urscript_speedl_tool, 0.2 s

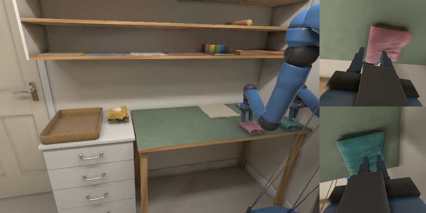R 1017 547 1251, 8 100 5, 97 -9 21, 22. L 627 537 1164, 10 99 2, 97 -11 20, 45. Base. Camera 620, 1 36 93, 100 -2 0

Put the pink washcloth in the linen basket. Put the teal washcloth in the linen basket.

speedl(in_tool([0.005, -0.107, -0.046, -0.07, -0.03, 0.00]), a=5) # right
rq_move(153) # right
speedl(in_tool([0.000, 0.000, 0.000, 0.00, 0.00, 0.00]), a=5) # left
rq_move(132) # left
set_base([0.000, 0.000, 0.00])
